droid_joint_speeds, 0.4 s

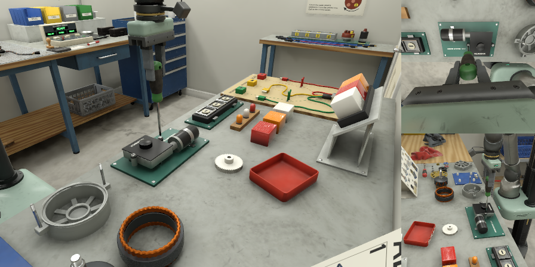R joints -35 19 28 71 -9 92 -125, 333 419 230, 0 0 -100, 11 -99 0, 31. Torso joints 364. Base. Camera 784 -43 415, -50 72 -48, 82 57 0

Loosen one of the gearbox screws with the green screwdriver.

[-0.21, -0.04, -0.31, 0.01, 0.09, 0.00, 2.06, 0.80, 0.000, 0.000, 0.000, 0.000]
